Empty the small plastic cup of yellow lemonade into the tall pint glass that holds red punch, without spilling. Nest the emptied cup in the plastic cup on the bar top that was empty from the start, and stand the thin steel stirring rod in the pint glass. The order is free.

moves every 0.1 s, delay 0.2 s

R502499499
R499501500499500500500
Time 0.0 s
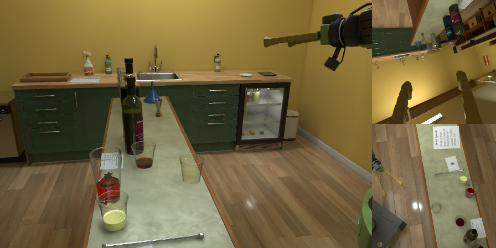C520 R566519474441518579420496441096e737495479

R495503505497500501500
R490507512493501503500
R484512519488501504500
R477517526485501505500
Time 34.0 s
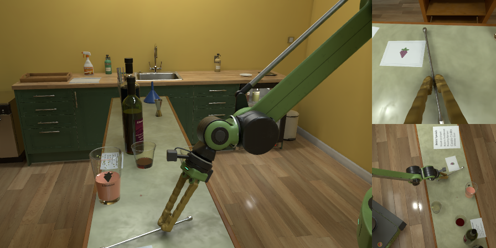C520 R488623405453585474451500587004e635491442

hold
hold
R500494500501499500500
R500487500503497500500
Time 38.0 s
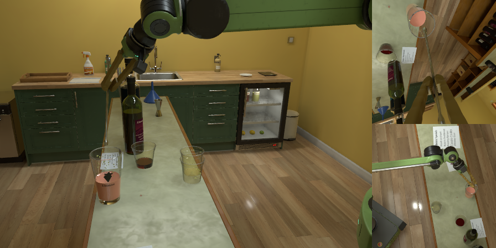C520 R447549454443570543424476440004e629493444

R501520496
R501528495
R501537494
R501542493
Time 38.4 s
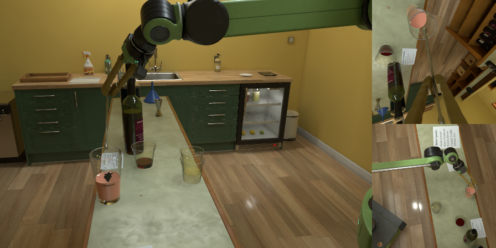C520 R447555453443570543424475440004e628494443

R501543493
R500542493
R500538494
R501532495
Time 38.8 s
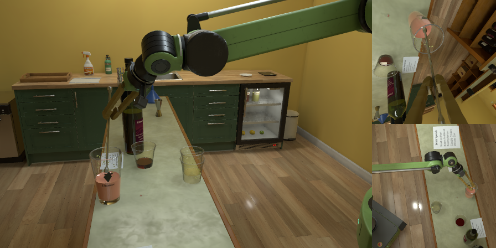C520 R447573451443570543424475439004e624496442

R501523496
R501516497
R501509498
R502504498500500500520
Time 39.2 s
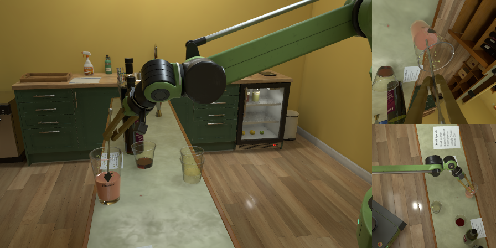C520 R447586449443570543424475440004e621498441

hold
R501500499
hold
hold
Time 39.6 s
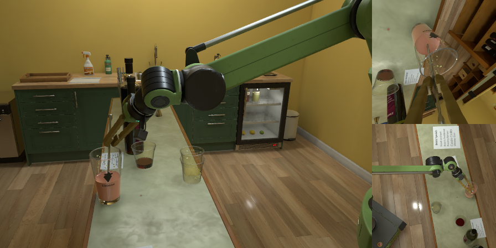C520 R447588449443570543424475440008e621498441

hold
hold
hold
R501498499500500500534
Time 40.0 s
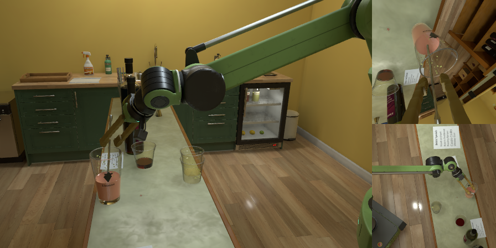C520 R447588449443570543424475440026e620498441

R503495497
R506491495
R511483492
R515476489501500500540
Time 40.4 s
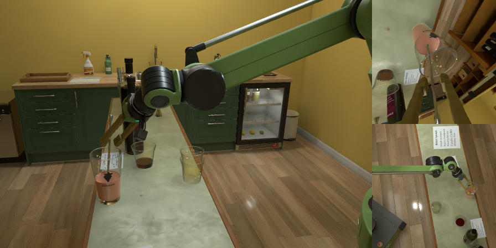C520 R447587449443570543424475440027e622498441

R520468485500500500540
R522463482500500500540
R522462483500500500540
R519467485
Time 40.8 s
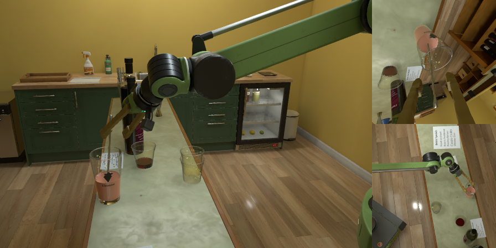C520 R453577444443570543424476440060e630493440

R514475489
R510483493
R505492496
R502497498
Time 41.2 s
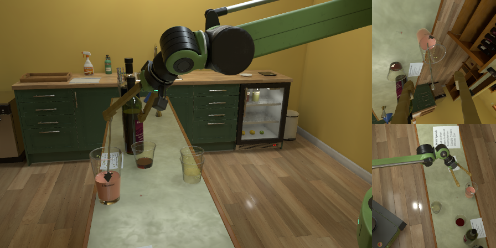C520 R460564439443571543424476440095e637490440

hold
hold
hold
hold
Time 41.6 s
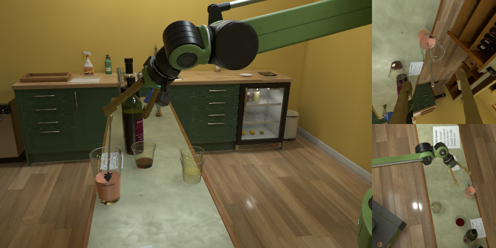C520 R461563438443570543424476440096e638490440

hold
hold
hold
hold
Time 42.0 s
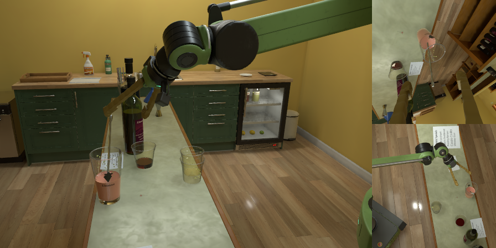C520 R461563438443570543424476440096e638490440

hold
hold
hold
hold
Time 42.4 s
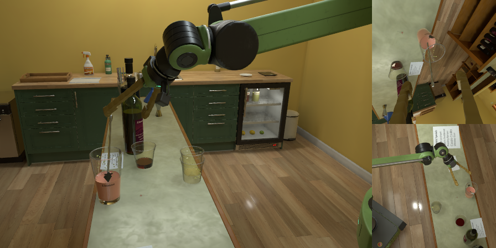C520 R461563438443570543424476439096e638490440

hold
hold
hold
hold
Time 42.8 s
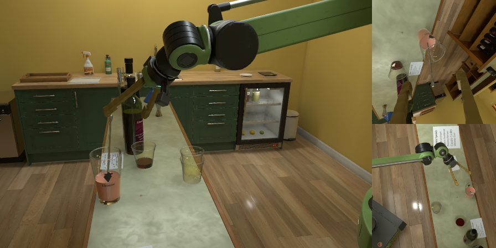C520 R461563438443570543424476439096e638490440

done
